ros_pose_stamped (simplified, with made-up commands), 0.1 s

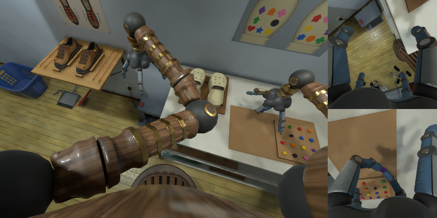R 527 -569 101, 0 -1 -100, 40 -91 1, 12, tips 0 -15 163, 136 0 166, 0 16 162, -137 0 165. L 634 126 258, 0 0 -100, 0 -100 0, 195, tips 0 110 179, 110 0 179, 0 -110 179, -110 0 179. Base. Camera 101 -3 857, 48 2 -87, 4 -100 0
right_pose: {position: {x: 0.5273, y: -0.5689, z: 0.1014}, orientation: {x: 0.979, y: 0.206, z: -0.001, w: 0.003}}
right_gripper: {position: 0.0120}
right_thumb: {thumb_x: 0.0000, thumb_y: -0.0154, thumb_z: 0.1628}
right_index: {index_x: 0.1357, index_y: 0.0002, index_z: 0.1662}
right_middle: {middle_x: 0.0004, middle_y: 0.0162, middle_z: 0.1624}
right_ring: {ring_x: -0.1369, ring_y: 0.0000, ring_z: 0.1647}
left_pose: {position: {x: 0.6335, y: 0.1263, z: 0.2577}, orientation: {x: 1.000, y: -0.001, z: 0.000, w: 0.001}}
left_gripper: {position: 0.1954}
left_thumb: {thumb_x: 0.0000, thumb_y: 0.1097, thumb_z: 0.1789}
left_index: {index_x: 0.1098, index_y: 0.0000, index_z: 0.1788}
left_middle: {middle_x: 0.0000, middle_y: -0.1098, middle_z: 0.1788}
left_ring: {ring_x: -0.1098, ring_y: 0.0000, ring_z: 0.1788}
base: {forward: 0.0000, left: 0.0000, turn_left: 0.000}

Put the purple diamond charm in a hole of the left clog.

right_pose: {position: {x: 0.5620, y: -0.5266, z: 0.1116}, orientation: {x: 0.978, y: 0.211, z: 0.000, w: -0.001}}
right_gripper: {position: 0.0087}
right_thumb: {thumb_x: 0.0000, thumb_y: -0.0137, thumb_z: 0.1620}
right_index: {index_x: 0.1408, index_y: 0.0002, index_z: 0.1622}
right_middle: {middle_x: 0.0003, middle_y: 0.0144, middle_z: 0.1612}
right_ring: {ring_x: -0.1368, ring_y: 0.0000, ring_z: 0.1648}
left_pose: {position: {x: 0.6336, y: 0.1262, z: 0.2577}, orientation: {x: 1.000, y: -0.001, z: 0.000, w: 0.001}}
